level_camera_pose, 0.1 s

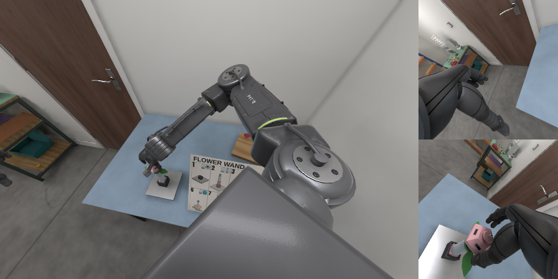R -235 522 281, 1 100 1, -89 1 45, 64, tips 12 1 104, 20 78 105, 5 77 105, -8 34 52, -18 33 47. L -505 316 159, 0 100 0, 70 0 -71, 81, tips 13 10 103, 18 -89 104, 3 -90 105, -11 -90 102, -24 -88 86. Base. Head -44 51. Camera 741, 0 78 62, 100 0 0
R441631320501600501411501545064t500500500i500500500m500500500r500500500l500500500 L374579290500600500570500429081t500500500i500500500m500500500r500500500l500500500 B500500500 E500500

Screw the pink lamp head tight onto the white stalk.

R441630320501600500401501489064m501500500r500500502
